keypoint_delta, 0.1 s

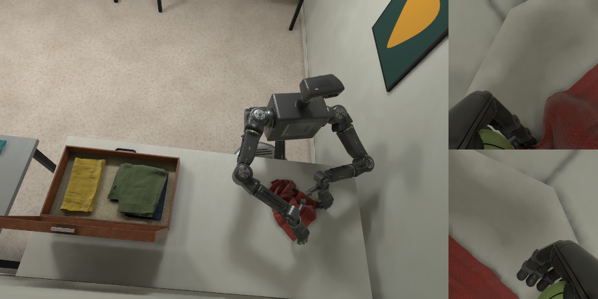R 533 1452 237, -1 100 0, 77 1 -63, 44, tips 15 17 124, 21 76 126, 4 76 125, -13 77 122, -28 79 110. L 687 1485 395, -1 100 1, -59 -1 80, 1, tips 16 -36 125, 21 -51 126, 4 -52 126, -13 -47 122, -27 -49 109. Base. Camera 1516, 9 90 44, 99 -10 0

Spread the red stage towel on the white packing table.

R500514500498501502504501495t500500500i500500500m500500500r500500500l500500500 L500500500503500496497500504t505462480i497521490m501511494r500499500l499499501 B500500500
